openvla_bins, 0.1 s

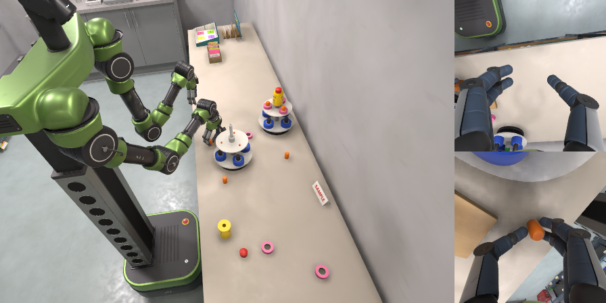R -86 -55 1459, -15 81 57, -65 35 -67, 17, tips 0 -12 140, 12 23 147, -12 20 146. L -189 -302 1544, 7 68 73, 10 -73 67, 56, tips 0 37 145, 12 -36 147, -12 -36 147. Base. Camera 1044, -7 -68 -73

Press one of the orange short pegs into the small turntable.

127 122 122 128 128 128 78 128 126 129 128 128 128 128 128 128 128 128 128 128 128 128 115 128 128 128 128 128 128 128 128 128 128 128 128
